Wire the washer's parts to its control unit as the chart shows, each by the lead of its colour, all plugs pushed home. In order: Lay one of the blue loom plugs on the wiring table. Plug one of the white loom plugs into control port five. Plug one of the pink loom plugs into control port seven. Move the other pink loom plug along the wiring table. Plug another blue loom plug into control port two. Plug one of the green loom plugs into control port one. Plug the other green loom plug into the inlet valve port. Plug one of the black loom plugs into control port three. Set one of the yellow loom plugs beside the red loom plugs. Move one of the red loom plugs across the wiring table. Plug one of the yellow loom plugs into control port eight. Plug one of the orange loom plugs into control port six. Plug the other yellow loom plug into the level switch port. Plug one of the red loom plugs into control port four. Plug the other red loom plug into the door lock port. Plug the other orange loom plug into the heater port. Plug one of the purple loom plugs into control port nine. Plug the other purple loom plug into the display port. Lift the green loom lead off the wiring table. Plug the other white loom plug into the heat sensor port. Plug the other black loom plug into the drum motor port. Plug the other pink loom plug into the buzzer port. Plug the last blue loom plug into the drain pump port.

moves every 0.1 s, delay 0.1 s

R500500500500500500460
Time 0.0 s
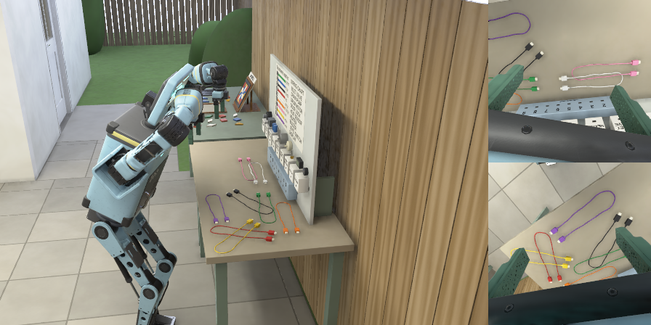C524 R441695759500600499520501598110e430657686 L467690837501600500520500598110e419658893

R500500500500500500460
R500500500500500500460
R500500500500500500460
R500500500500500500460
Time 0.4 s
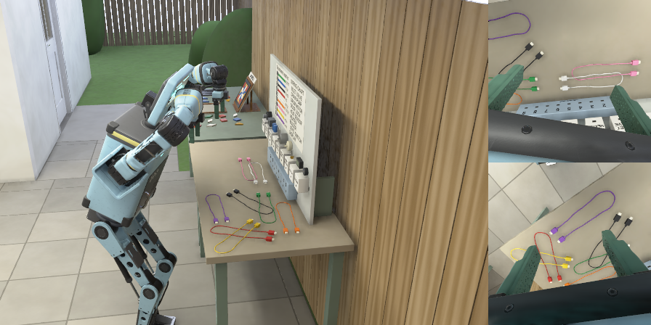C524 R441695759500600499520501598064e430657686 L467690837501600500520500598110e419658893

R500500500500500500460
R500500500500500500460
R500500500500500500472
hold
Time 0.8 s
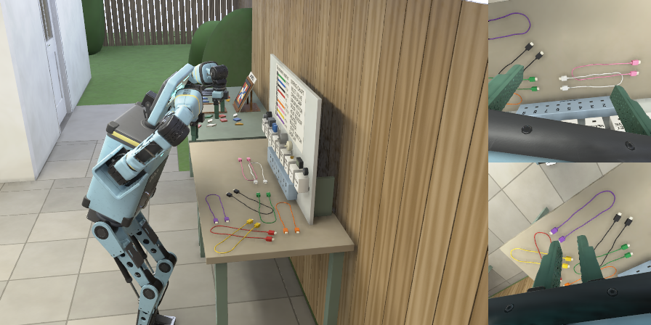C524 R441695759500600499520501598007e430657686 L467690837501600500520500598110e419658893

hold
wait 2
R500499500 L500499500
R498493500e511509503 L499492500500500499500e498494500
R497483501500500499500e519512507 L497482500e495484501
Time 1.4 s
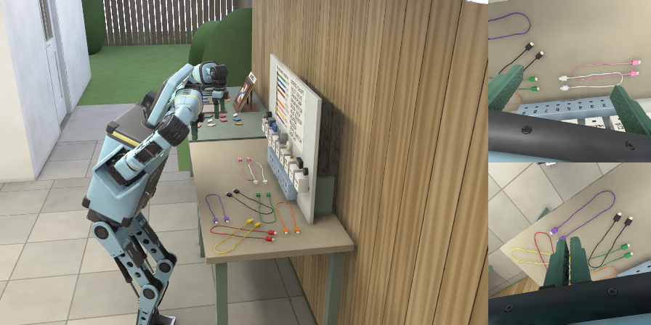C524 R441693759500600499520501598005e431658686 L466689837501600500520500598110e418658893

R498475501e516506510 L497475500500500499500e493475500
R498473500499500499500e510500511 L498473501500500499500e492472498
R498476500e505498510 L499475501e493473497
R499479500500500500500e501496508 L500479500e493473497
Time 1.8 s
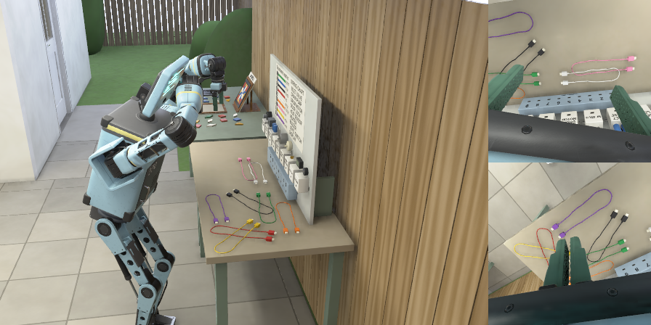C524 R440682760502600499520501598005e436659691 L465677837503600499520500598110e415646892

R502484500e499497506 L502484500e494473497
R504492499500500501500e495497503 L504491499500500501500e496475496
R505500499500500502500 L505501499500500502500
hold
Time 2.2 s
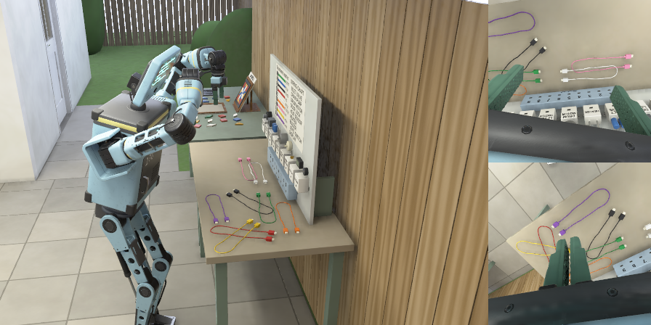C524 R441677759501600499520501598005e435657692 L466673837502600499520500598110e413636891

R502503500
hold
hold
hold
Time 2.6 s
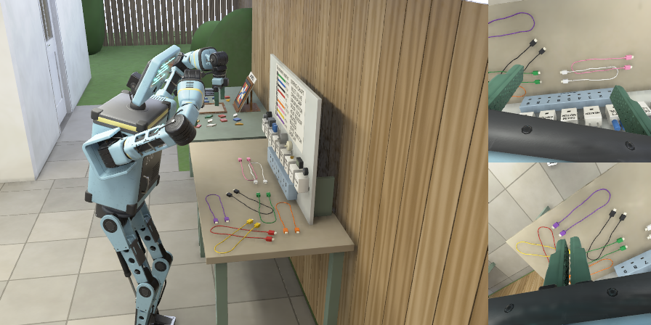C524 R441678759500600499520501598005e435658692 L467674837501600499520500598110e414637891

R505497498501504499500
R518490494502514495500
R533479488503527491500e488481490
R546467478505538486500e482474485
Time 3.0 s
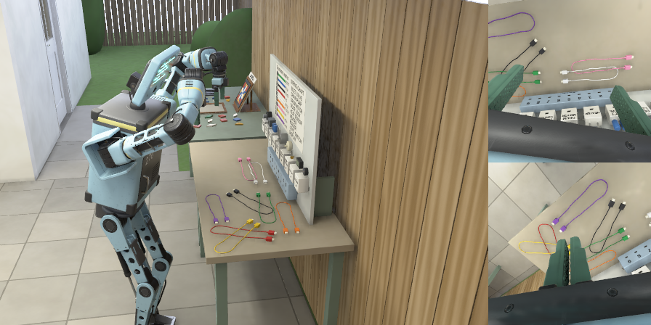C524 R449674757507600501540497591005e433654689 L467674837501600499520500598110e414637891

R555454465508547482500e476470481
R559442450511554478500e471468479
R554431436514557476500e466467477
R544427425517556475500e465471478
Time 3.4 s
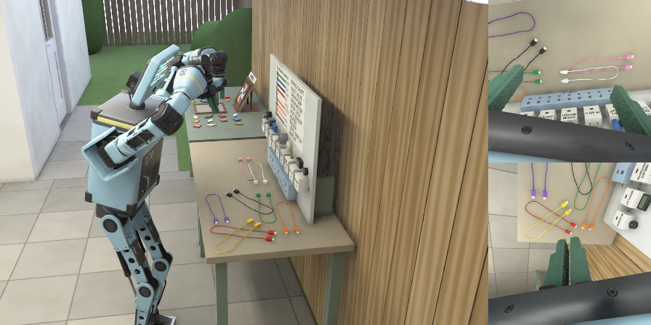C524 R472650736537593499587466536005e421641681 L467674837501600499520500598110e414637891

R531425419518552475500e464475479
R517431420517546476500e466481480
R506444432514536480500e472485485
R500462451510525486500e480490490
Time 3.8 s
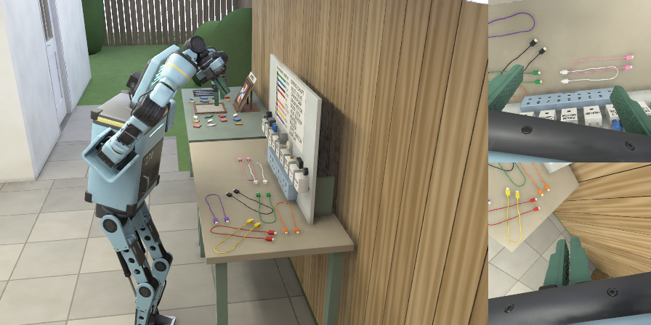C524 R481622704561578486572439467005e407632674 L467674837501600499520500598110e414637891

R499479474505513492500
hold
hold
R500500500
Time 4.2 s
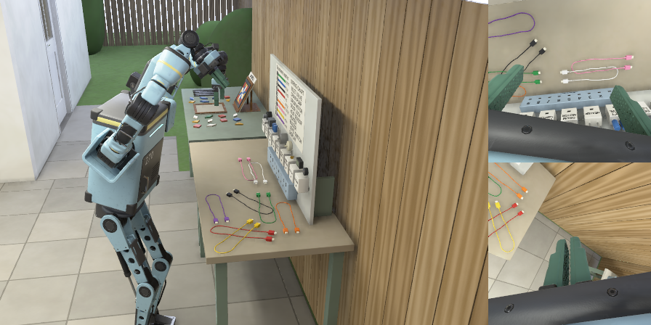C524 R480617698564575483563436456005e405631673 L467674837501600499520500598110e414637891

hold
hold
hold
R500497496501502499500
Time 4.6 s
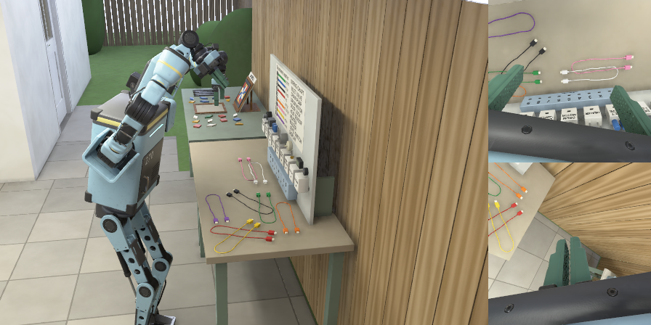C524 R480617697564575483563436457005e404631672 L467674837501600499520500598110e414637891

R498488484504508496500
R494474465508516491500
R486462443513525485500e485495490
R476455424517533481500e481496487
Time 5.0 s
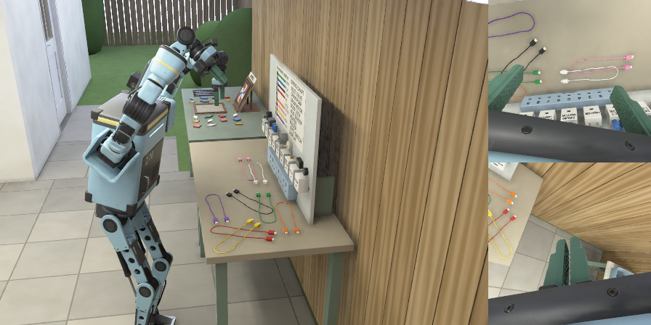C524 R477607683569568475542435437005e400630670 L467674837501600499520500598110e414637891

R464453408521539478500e477494486
R451457398525543476500e473495484
R439466395527544476500e471497485
R431478398527544477500e471498486
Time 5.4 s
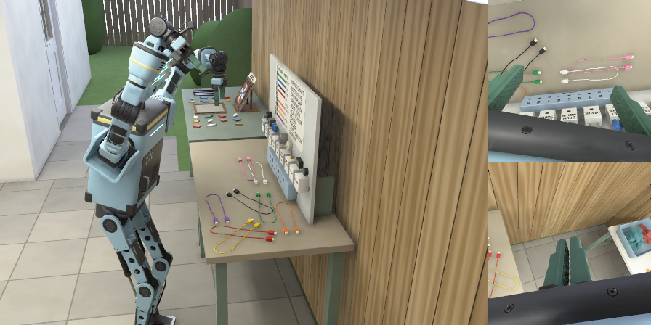C524 R457589641568557455474461412005e389628664 L467674837501600499520500598110e414637891

R429492408526541479500e474500486
R432501422523537481500e476502486
R444508440519530486500e481503490
R457509457514522490500e486502493
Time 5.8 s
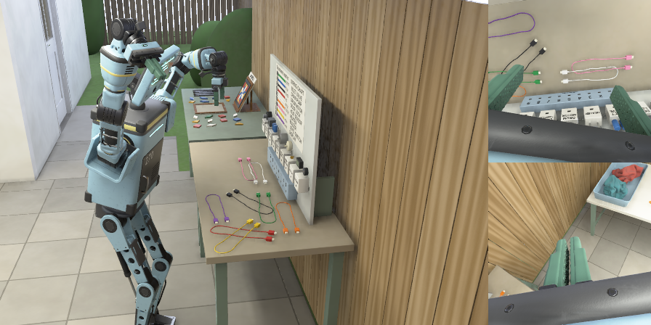C524 R429588607556559441425505434005e379628659 L466674837501600499520500598110e414637891

R474506476508513494500
R490504491503506498500
hold
hold
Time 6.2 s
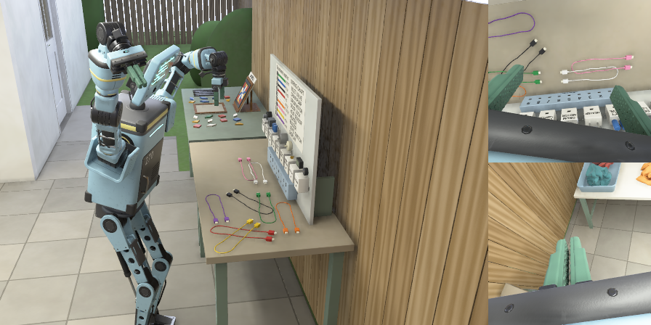C524 R422590601552560439418514444005e376629657 L467674837501600499520500598110e414637891

hold
hold
B499499503
B498496509
B496492516
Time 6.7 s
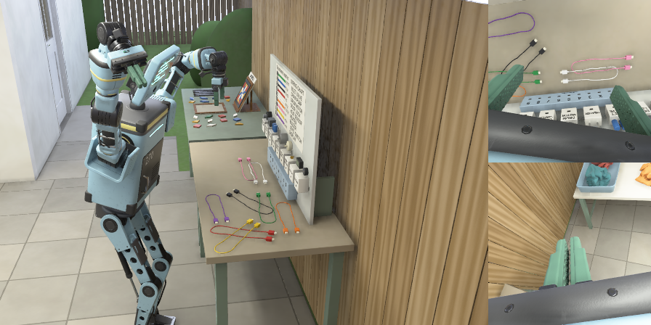C524 R423590601552560440419513443005e377629657 L466674837501600499520500598110e412637891

B494489522
B493486528
B492483535
B490480542
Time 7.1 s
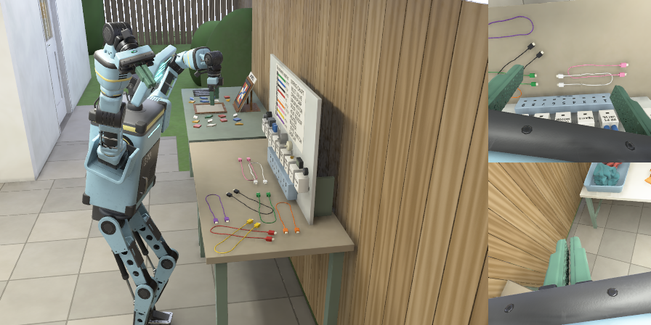C524 R431590601556560443423513438005e383629653 L457673840501600499512500599110e398637889

R501500499 B489477547
B488475552
B486472558
B485469563
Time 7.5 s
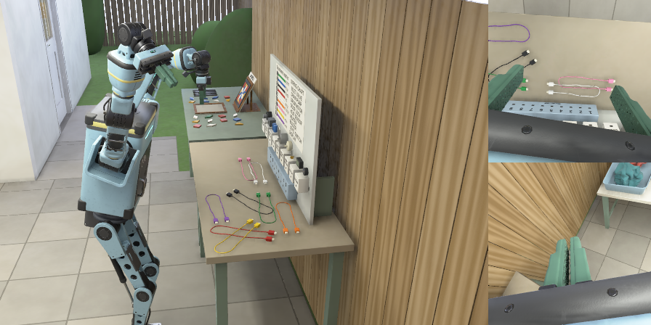C524 R450590603564560452433513427005e395628647 L440674843501600500497501600110e372637882

B485468566
B484466570
B484464574
B483462578
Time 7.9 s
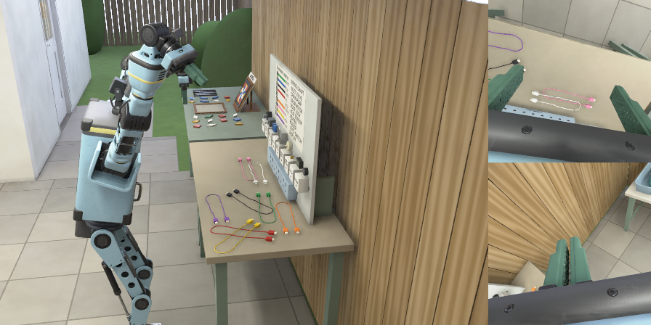C524 R474590610572560467450513415005e412628642 L415674843501600500477501597110e340637867

B482461579
B482460581
B482460582
B482460583
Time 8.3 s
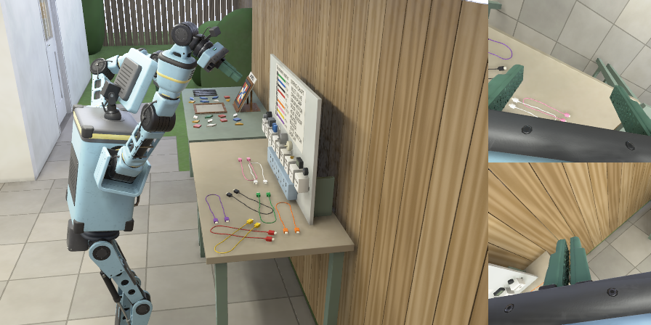C524 R500590625578560485472513405005e432628640 L386673836501600500454501589110e308637841

B482459583
B482459584
B482460582
B482460581
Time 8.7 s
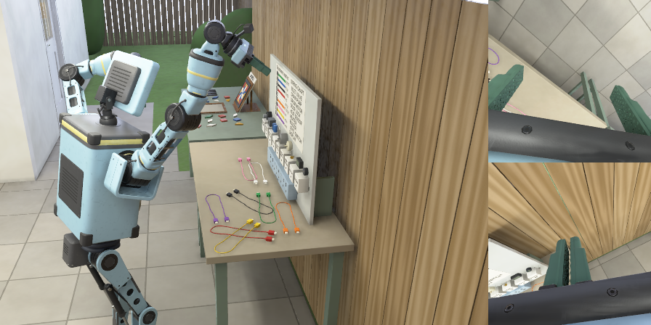C524 R523590646580560505496513401005e453628644 L360673822501600500433501574110e282637808

B482462578
B483463576
B484464573
B484466569
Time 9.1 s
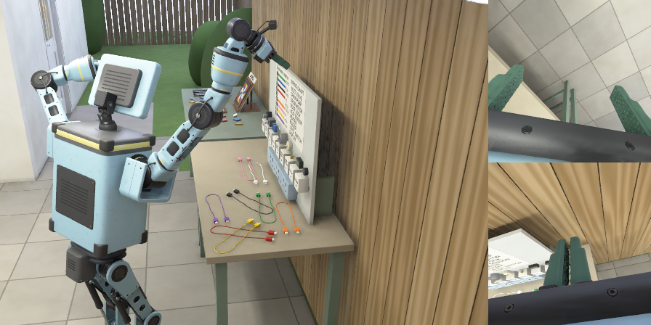C524 R538590671576560524520513403005e470628652 L338674804501600501418501557110e267637772

B485469565
B486471561
B487473557
B488475551
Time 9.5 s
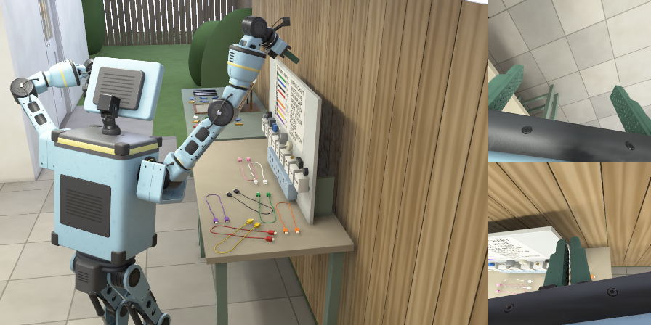C524 R546590693570560538538513409005e483628662 L325673785501600501408500540110e261637741

B489478545
B490481539
B492484534
B494487527
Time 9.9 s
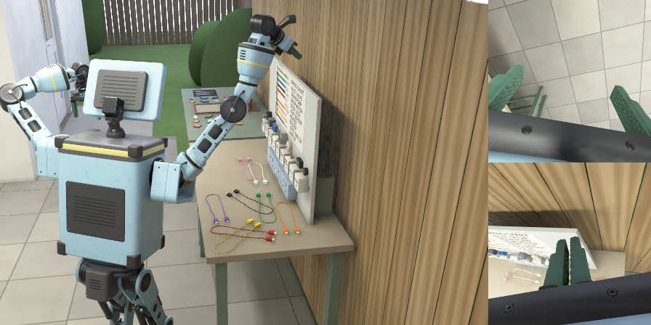C524 R550590709564560547550513414005e490628669 L318673771501600501404500527110e260637720

B495491520
B496494513
B498497507
B498499504
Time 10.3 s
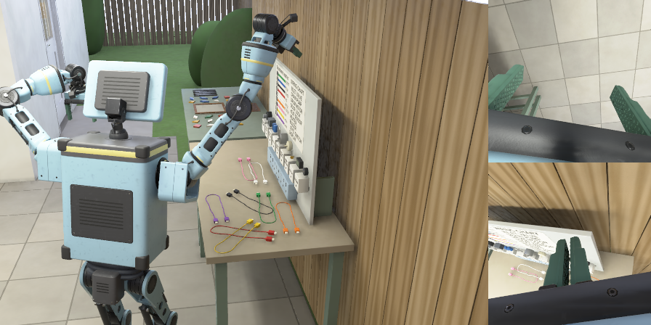C524 R550590716562560550555513417005e493628672 L315673765501600501402500522110e260637713

B494501509
B488501517
B482501527
B476502535
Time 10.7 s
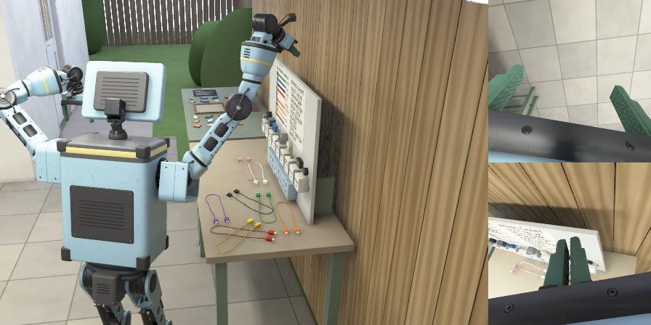C524 R547590720560561553558513419005e491628673 L311674760500600501402500518110e257637703

B470503543
B464503551
B460502557
B456502563
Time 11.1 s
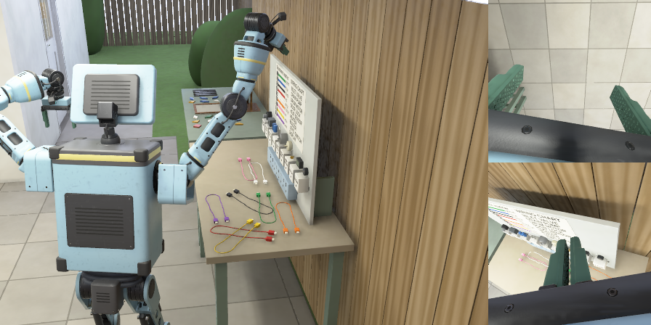C524 R534590729552560560568513428005e485628675 L294674736500600501400500504110e249637670

B453502568
B450502573
B447502577
B445503579
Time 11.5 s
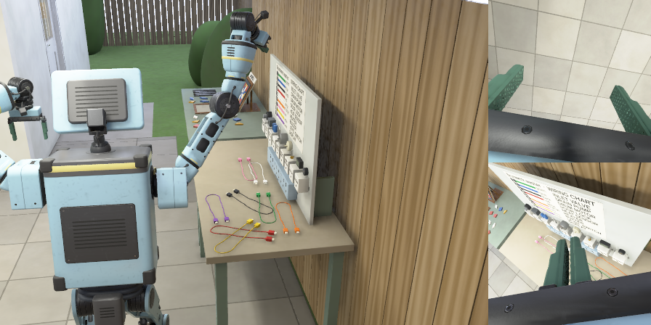C524 R513590740538560570582513444005e475628677 L277674696500600501401501483110e246637620

B444503581
B443502583
B444502582
B445502580
